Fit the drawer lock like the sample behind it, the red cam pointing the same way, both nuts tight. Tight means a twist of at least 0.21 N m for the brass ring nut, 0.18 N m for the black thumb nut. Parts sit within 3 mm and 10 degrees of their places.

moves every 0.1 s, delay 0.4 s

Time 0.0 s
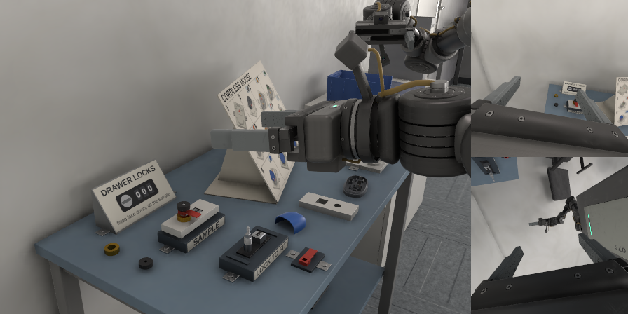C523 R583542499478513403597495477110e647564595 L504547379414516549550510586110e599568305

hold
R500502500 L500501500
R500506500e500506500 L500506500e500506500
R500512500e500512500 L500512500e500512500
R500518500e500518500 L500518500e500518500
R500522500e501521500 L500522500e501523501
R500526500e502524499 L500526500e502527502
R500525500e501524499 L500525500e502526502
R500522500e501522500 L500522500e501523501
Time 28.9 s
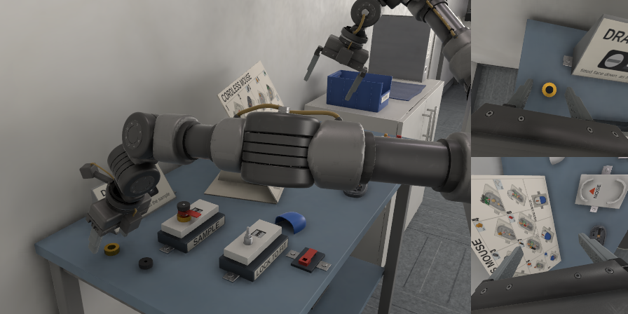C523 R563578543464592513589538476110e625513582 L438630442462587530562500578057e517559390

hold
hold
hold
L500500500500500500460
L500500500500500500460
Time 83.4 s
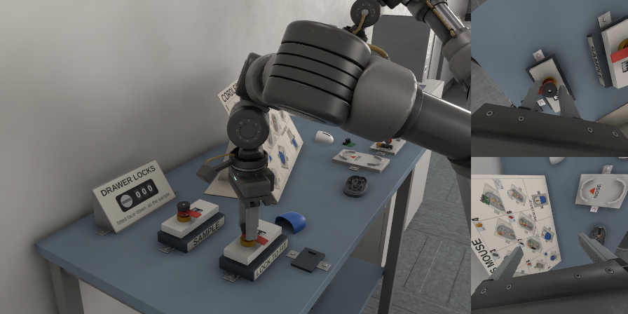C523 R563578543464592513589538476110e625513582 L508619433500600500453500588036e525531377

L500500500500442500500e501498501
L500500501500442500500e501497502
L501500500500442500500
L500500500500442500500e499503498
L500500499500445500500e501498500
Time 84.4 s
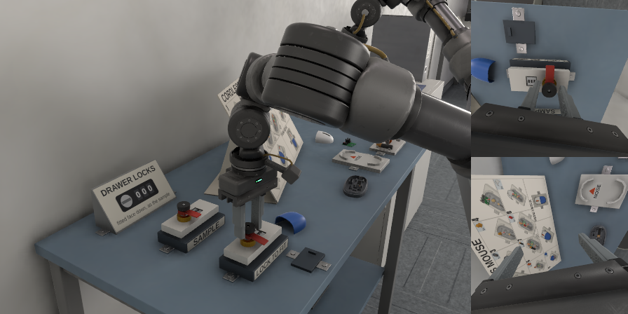C523 R563578543464592513589538476110e625513582 L508619433500600500437500423036e525530377

L500499500501515500500
L500499500500532500500
L500500500499547500500e503493504
L500500500500555500500
L500500500500559500500
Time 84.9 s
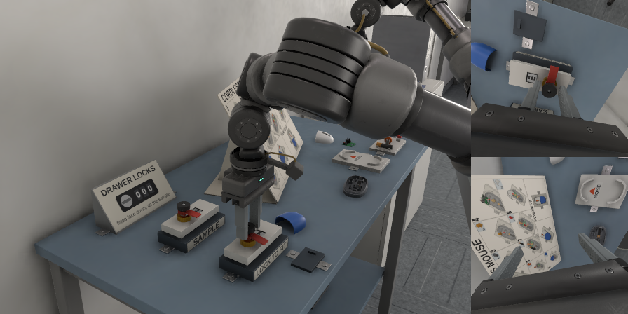C523 R563578543464592513589538476110e625513582 L508619433500600500442500419027e525529377

L500500500500559500500e504491505
L501500501500559500500
L501500501500557500500
L501500501500558500500e500499501
L501500500500558500500
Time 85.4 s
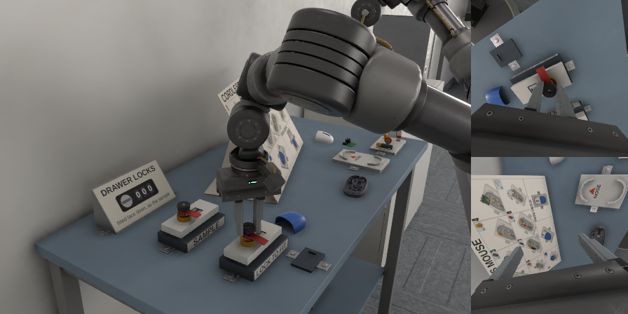C523 R563578543464592513589538476110e625513582 L508619433500600500402500483024e526527378

L501500500500558500500
L501500500500558500500e499502499
L501500500500558500500
L502500500500559500500
L502500500500558500500e499502499
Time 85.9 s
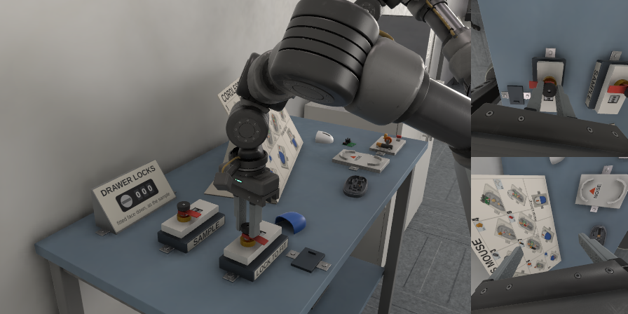C523 R563578543464592513589538476110e625513582 L508619433500600500436500577024e528524379

L502500500500558500500
L502500500500558500500
L501500499500558500500e501499499
L501499499500558500500e499503498
L501499499500559500500
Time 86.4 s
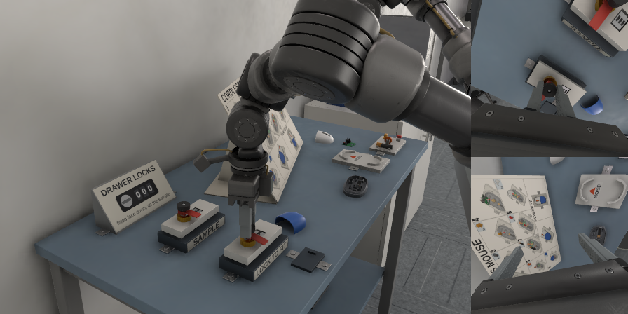C523 R563578543464592513589538476110e625513582 L508619433500600500544500590024e528524379

L501499499500558500500e500500499
L501499499500558500500
L501499499500558500500
L501499499500558500500e499501498
L500499499500559500500
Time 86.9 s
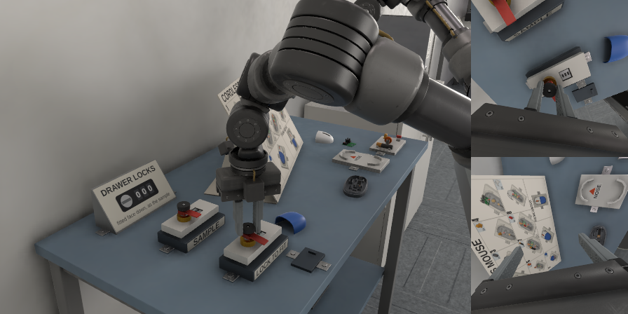C523 R563578543464592513589538476110e625513582 L508619433500600500600500506024e528524379

L500499499500558500500
L500499499500555500500
L500499499500534500500
L500499499500514500500
hold
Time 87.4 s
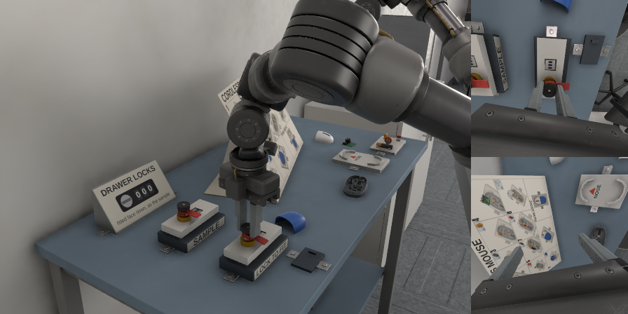C523 R563578543464592513589538476110e625513582 L508619433500600500555500416024e528523380

hold
L500499500500493500512
L500499500501485500500
L500499500501468500500
L500500499500452500500
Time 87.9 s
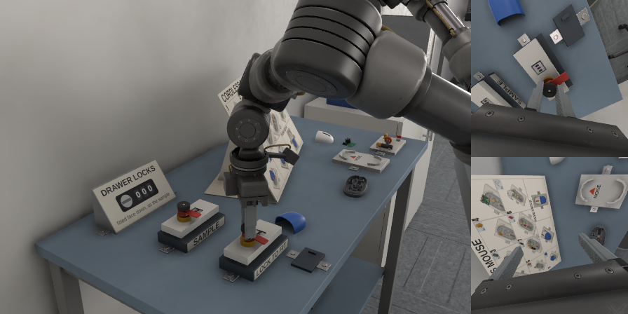C523 R563578543464592513589538476110e625513582 L508619433500600500516500401024e528523380

L500501500500443500500
L500500500500442500500
L500500500500442500500
L500500500500442500500
L500500500500442500500e498506499
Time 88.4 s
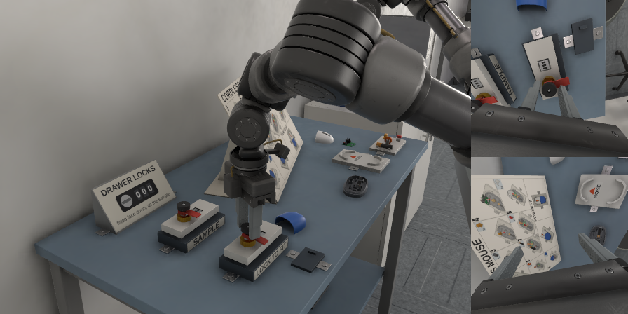C523 R563578543464592513589538476110e625513582 L508619433500600500564500423036e527526378

L500500500500442500500
L500500500500441500500
L501500500500442500500e499502500
L501500499500442500500e501497501
L501499500500442500500
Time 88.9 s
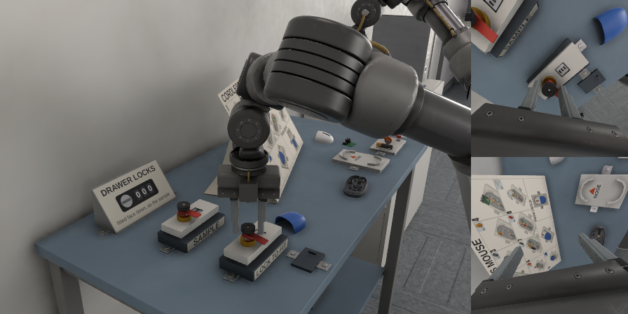C523 R563578543464592513589538476110e625513582 L508619433500600500600500506036e525529377

L500500500500442500500e500501500
L500500500500442500500e502496502
L500500500500442500500
L500499500500442500500e498503499
L500500500500441500500e500499500
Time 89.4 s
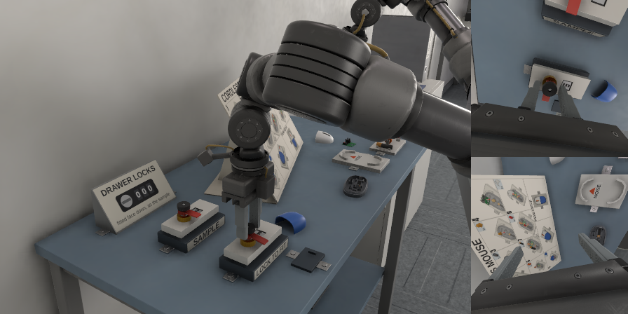C523 R563578543464592513589538476110e625513582 L508619433500600500534500594036e525531377

L500500500500442500500e501496501
L500500500500442500500
L500499500500442500500e499502499
L500501499500442500500e502497501
L500500500500442500500
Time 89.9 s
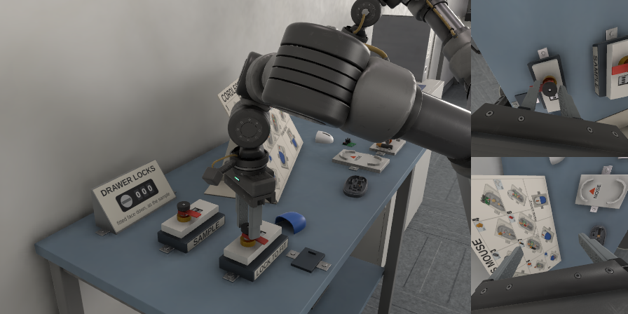C523 R563578543464592513589538476110e625513582 L508619433500600500436500577036e525530377

L501500500500442500500e499503499
L500499500501442500500e500499499
L500500500500442500500e501496500
L500500500500445500500
L500500500500465500500
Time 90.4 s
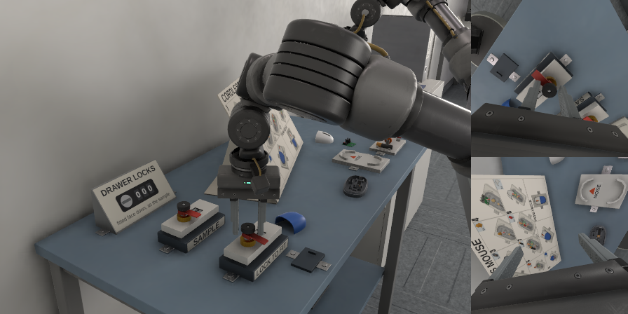C523 R563578543464592513589538476110e625513582 L508619433500600500401500483036e525531377

L500500500
hold
L501500500500500500500
hold
hold
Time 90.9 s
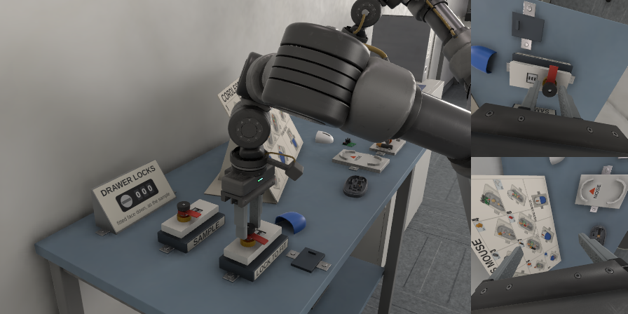C523 R563578543464592513589538476110e625513582 L508619433500600500446500416036e525531377

L500500500500506500464
L500500500500515500500
L500499500500532500500e503493502
L500499500500548500500
L500499500500556500500
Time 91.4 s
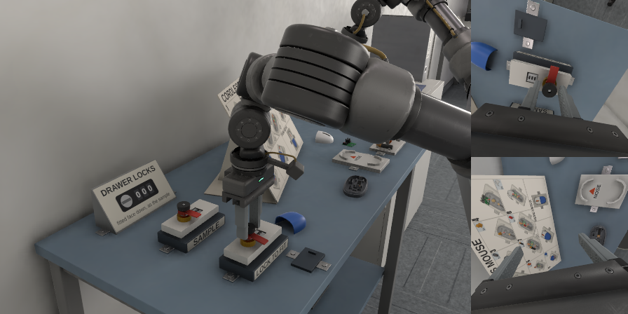C523 R563578543464592513589538476110e625513582 L508619433500600500447500415036e525531377

L500499500500558500500e504491503
L500499500500558500500
L501499501500558500500
L501499501500558500500e504491504
L501499500500559500500
